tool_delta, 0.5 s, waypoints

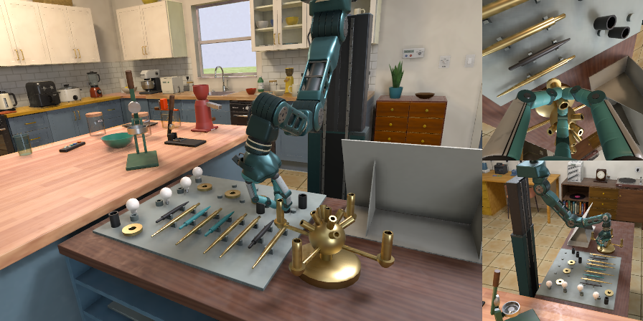R 72 354 712, 35 93 13, 92 -36 12, 8, tips 0 -8 149, 5 3 148, -21 12 154. Base. Camera 481, -2 31 95, 100 6 0

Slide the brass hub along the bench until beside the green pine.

R509543517499499506492t497508496i488506496m535478474 B500500499
